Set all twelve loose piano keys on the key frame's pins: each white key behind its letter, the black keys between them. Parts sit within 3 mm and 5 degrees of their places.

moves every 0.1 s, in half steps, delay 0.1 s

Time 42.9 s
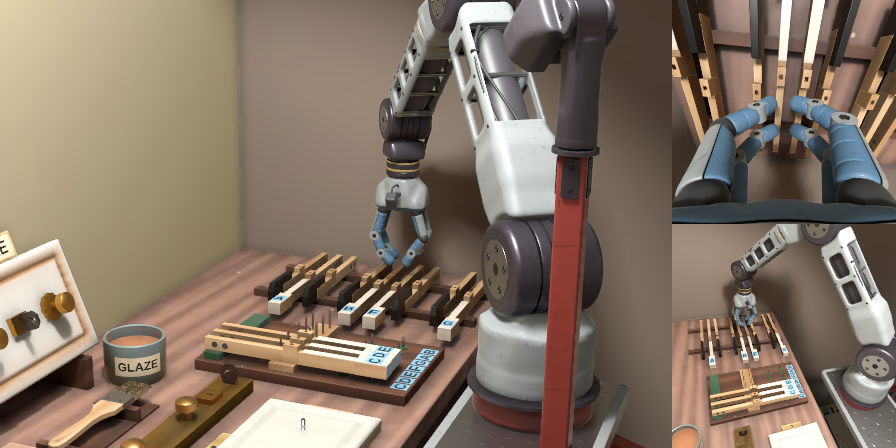C517 R533658735500600499405500530013t518485647i518514647m482514647r482486646e551534661

R516522520502512500500
R504514507502506500500
R500508500
R500504500
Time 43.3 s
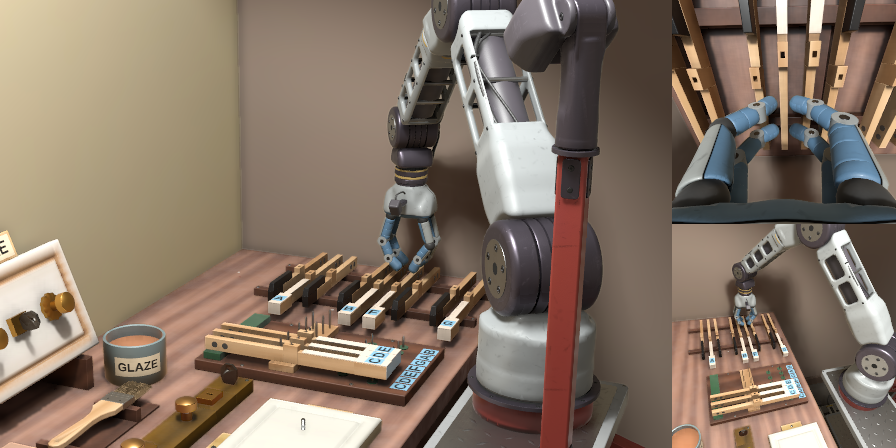C517 R536662738500600500407500538013t518485647i518514647m482514647r482486646e552539666

R500502500
hold
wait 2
R500512500
R500522502
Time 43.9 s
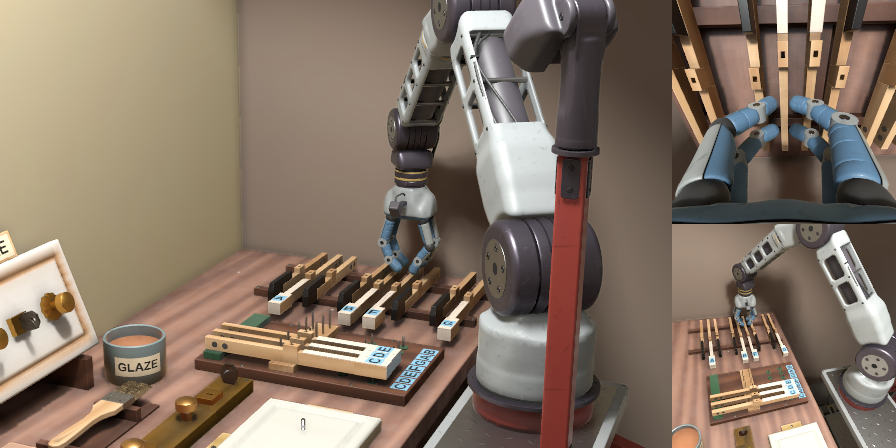C517 R536663738500600500407500538013t518485647i518514647m482514647r482486646e552539667

R500528502
R500522500
R500518498
R500512500
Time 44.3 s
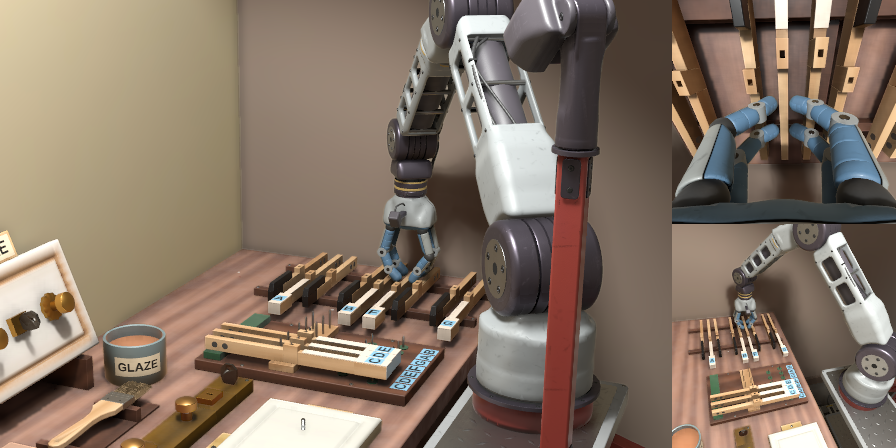C517 R536667738500600500407500538013t518485647i518514647m482514647r482486646e552541669

R500508502
hold
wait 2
R500502500
R500504500
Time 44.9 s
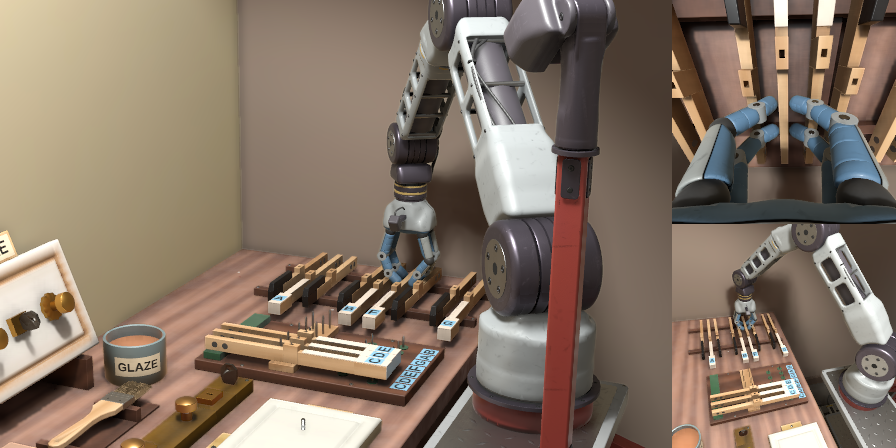C517 R536669739500600500407500538013t518485647i518514647m482514647r482486646e551542669

hold
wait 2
Rt500502500i500499500m500499500r500501500
Rt500506500i500495500m500495500r500504500
hold
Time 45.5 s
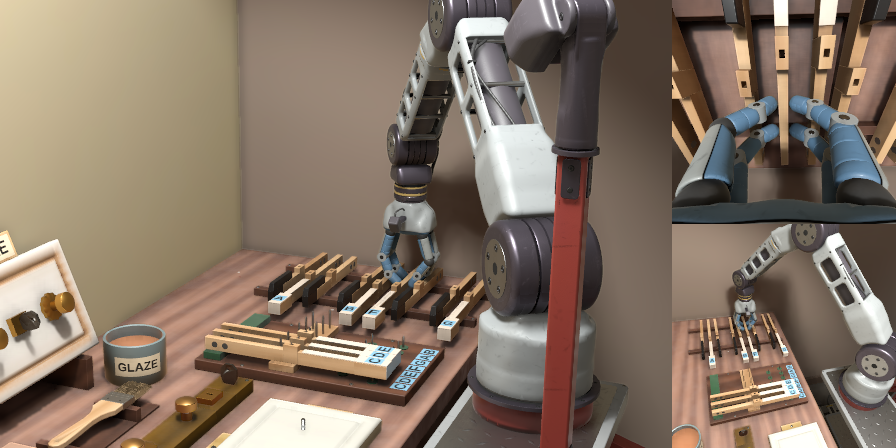C517 R536669739500600500407500538011t518486647i518514647m482514647r482486646e551542670

Rt500506500i500495500m500495500r500505500
Rt500504498i500495498m500495498r500504498
Rt500511495i500485493m500485493r500514494
Rt500517491i500476487m500476487r500522488
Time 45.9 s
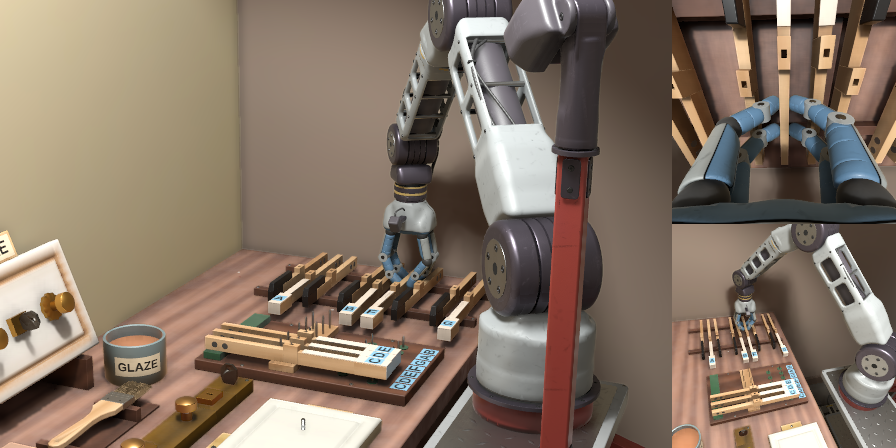C517 R536669739500600500407500538007t519489647i518512647m482512647r482488647e551542670

Rt500519490i500473485m500474486r500525486
Ri500474486
R500494500r500524487
R500484500m500475487
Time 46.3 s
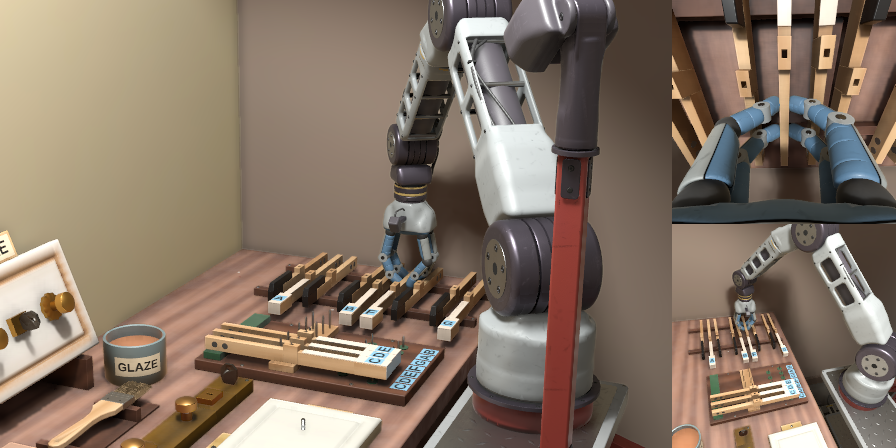C517 R536669739500600500407500538004t519491647i518511646m482510646r482490646e551542670

R500470500
R499458498
R491448487500492500500
R480442474498484500500
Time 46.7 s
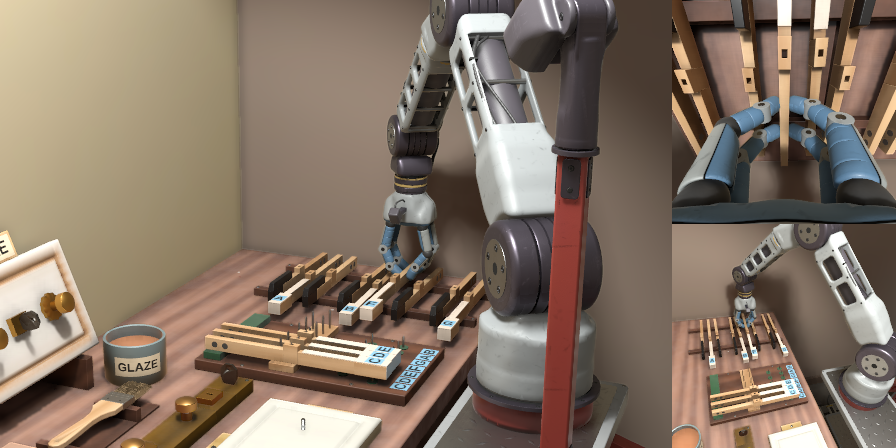C517 R536664738500600500407500538004t519491647i518511646m482510646r482490646e552540667

R465448458498474500500
R456460444500466500500
R450472436500460500500
R446480435498460500500
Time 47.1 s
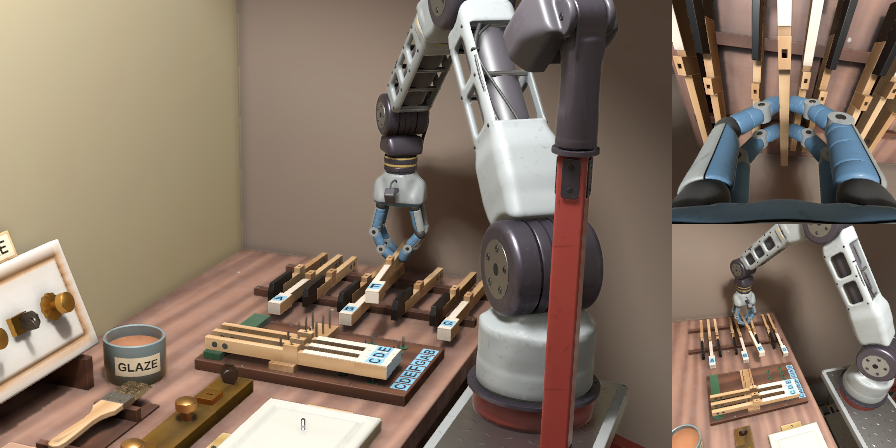C517 R530654731500600500402500522004t519491647i518511646m482510646r482490646e550532658

R444490435498460500500
R447496433498458501500
R449500434500458502500
R448500436500460500500
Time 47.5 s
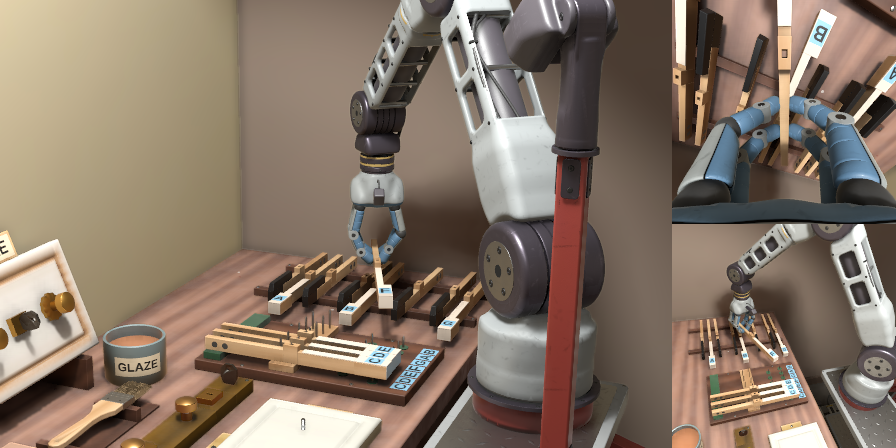C517 R518651716500600499401500489004t519491647i518511646m482510646r482490646e545526648

R446500435500460500500
R446500435498460500500
R446500435498460500500
R447500433498460500500
